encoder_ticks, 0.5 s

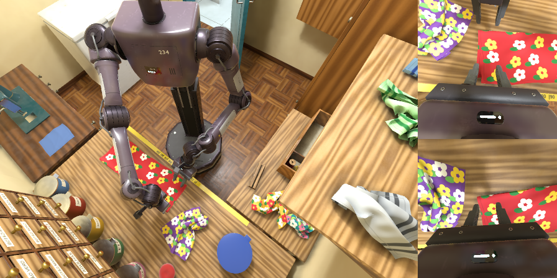R joints 60 -10 -40 22 -60 -62 120, 618 -4 914, 8 -6 -99, -53 -85 0, 38. L joints 3 23 -27 104 -32 -50 38, 501 61 917, 51 -34 -79, -53 -85 2, 39. Torso joints 863. Base. Camera 691 266 1879, -41 -7 -91, -10 99 -4
2732,1935,1598,2303,1367,1339,3410,38,2082,2309,1738,3229,1681,1479,2475,39,863,0,0,2048

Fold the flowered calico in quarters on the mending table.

2703,1900,1609,2223,1556,1365,3238,38,2077,2312,1703,3147,1758,1558,2424,39,862,0,0,2048
